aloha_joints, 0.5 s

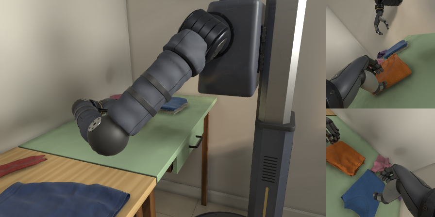R joints 78 81 -75 140 62 -70 54, 418 -260 1000, 0 0 -100, 99 15 0, 45, tips 15 17 124, 21 77 125, 4 77 125, -13 76 122, -28 79 109. L joints 34 41 -49 92 118 -48 -75, 495 60 858, 8 -57 -82, -11 81 -57, 30, tips 14 -24 124, 21 -69 126, 4 -69 125, -12 -70 122, -28 -72 109. Torso joints 685. Base. Camera -121 818 1201, 44 -84 -31, -89 -45 -4
[0.596, 0.713, -0.864, 1.609, 2.053, -0.831, -1.301, 0.31, 0.014, -0.024, 0.124, 0.021, -0.069, 0.126, 0.004, -0.069, 0.125, -0.012, -0.070, 0.122, -0.028, -0.072, 0.109, 1.355, 1.410, -1.300, 2.443, 1.082, -1.228, 0.950, 0.47, 0.015, 0.017, 0.124, 0.021, 0.077, 0.125, 0.004, 0.077, 0.125, -0.013, 0.076, 0.122, -0.028, 0.079, 0.109, 0.685, 0.000, 0.000, 0.000]

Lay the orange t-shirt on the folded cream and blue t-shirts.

[0.590, 0.704, -0.865, 1.593, 2.052, -0.833, -1.315, 0.31, 0.015, -0.024, 0.125, 0.021, -0.069, 0.126, 0.004, -0.069, 0.126, -0.012, -0.070, 0.122, -0.028, -0.071, 0.109, 1.356, 1.410, -1.298, 2.442, 1.079, -1.240, 0.966, 0.47, 0.015, 0.016, 0.124, 0.021, 0.077, 0.125, 0.004, 0.077, 0.125, -0.013, 0.076, 0.122, -0.028, 0.079, 0.109, 0.685, 0.000, 0.000, 0.000]
